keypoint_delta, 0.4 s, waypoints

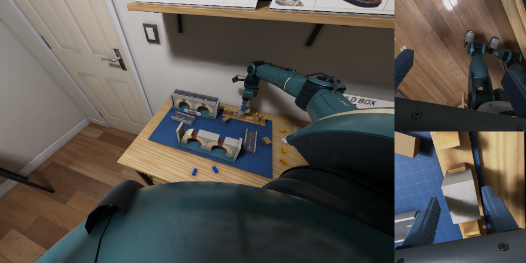R 266 483 599, -1 100 0, 34 0 94, 53. L -390 217 31, 0 100 0, 90 0 44, 110. Base. Head -26 50. Camera 1410, 0 77 64, 100 0 0

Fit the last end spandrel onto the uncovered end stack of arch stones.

R500529501502501500502500500 L500500500 B500500500 E500499
